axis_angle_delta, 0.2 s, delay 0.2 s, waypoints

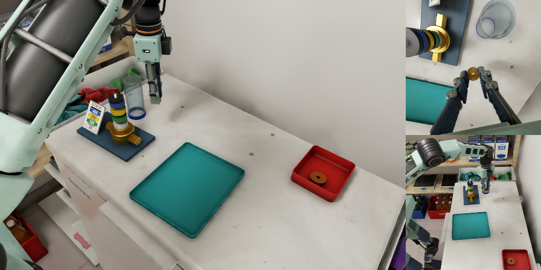R 564 290 129, 1 -1 -100, 81 58 0, 23. Base. Camera 97 -269 605, 58 48 -66, 65 -76 3

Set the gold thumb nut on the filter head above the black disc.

position: -5.4 1.0 7.6; rotation: -0.01 0.02 1.00 36.6; gripper: 1.3
base: 0.0 0.0 0.0
